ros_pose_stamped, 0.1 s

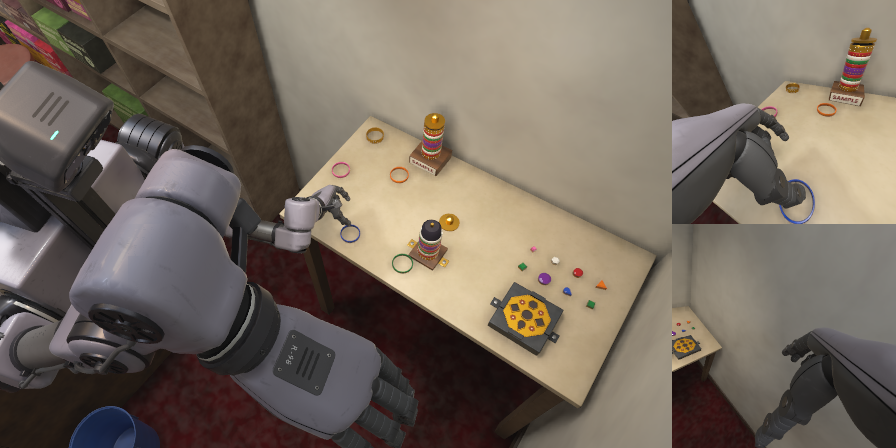R 603 -143 764, 0 0 -100, 100 0 0, 96, tips 15 -12 123, 26 105 124, 5 106 125, -16 106 122, -40 102 103. L 350 434 84, 46 18 -87, 44 -90 4, 43, tips 15 -6 124, 24 -86 126, 5 -43 74, -11 -40 66, -27 -38 60. Base. Camera 674 -231 1222, -25 46 -85, 94 34 -9
right_pose: {position: {x: 0.6026, y: -0.1432, z: 0.7644}, orientation: {x: -0.707, y: -0.707, z: 0.000, w: 0.000}}
right_gripper: {position: 0.0960}
right_thumb: {thumb_x: 0.0150, thumb_y: -0.0120, thumb_z: 0.1231}
right_index: {index_x: 0.0259, index_y: 0.1054, index_z: 0.1244}
right_middle: {middle_x: 0.0050, middle_y: 0.1063, middle_z: 0.1253}
right_ring: {ring_x: -0.0161, ring_y: 0.1062, ring_z: 0.1217}
right_little: {little_x: -0.0397, little_y: 0.1020, little_z: 0.1032}
left_pose: {position: {x: 0.3499, y: 0.4344, z: 0.0840}, orientation: {x: -0.940, y: -0.222, z: -0.255, w: 0.037}}
left_gripper: {position: 0.0432}
left_thumb: {thumb_x: 0.0152, thumb_y: -0.0062, thumb_z: 0.1242}
left_index: {index_x: 0.0240, index_y: -0.0856, index_z: 0.1256}
left_middle: {middle_x: 0.0050, middle_y: -0.0432, middle_z: 0.0738}
left_ring: {ring_x: -0.0113, ring_y: -0.0397, ring_z: 0.0655}
left_little: {little_x: -0.0270, little_y: -0.0376, little_z: 0.0595}
base: {forward: 0.0000, left: 0.0000, turn_left: 0.000}

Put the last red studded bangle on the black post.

right_pose: {position: {x: 0.6025, y: -0.1431, z: 0.7642}, orientation: {x: -0.707, y: -0.707, z: 0.000, w: 0.000}}
left_pose: {position: {x: 0.3000, y: 0.4414, z: 0.0729}, orientation: {x: -0.941, y: -0.222, z: -0.254, w: 0.038}}
left_thumb: {thumb_x: 0.0151, thumb_y: -0.0065, thumb_z: 0.1242}
left_index: {index_x: 0.0245, index_y: -0.0858, index_z: 0.1256}
left_middle: {middle_x: 0.0050, middle_y: -0.0432, middle_z: 0.0739}
left_ring: {ring_x: -0.0115, ring_y: -0.0397, ring_z: 0.0656}
left_little: {little_x: -0.0270, little_y: -0.0376, little_z: 0.0596}
base: {forward: 0.0000, left: -0.0001, turn_left: 0.000}
